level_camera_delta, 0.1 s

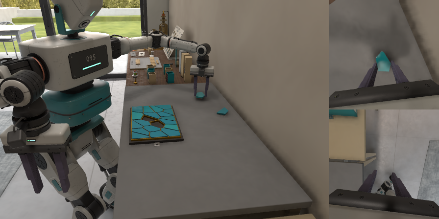R -278 427 429, 0 100 0, -100 0 -3, 55. L 209 535 1262, 0 100 0, 97 0 -24, 50. Base. Camera 568, 0 45 89, 100 0 0

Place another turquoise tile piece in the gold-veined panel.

R500500500 L488471485500513500490 B500500500
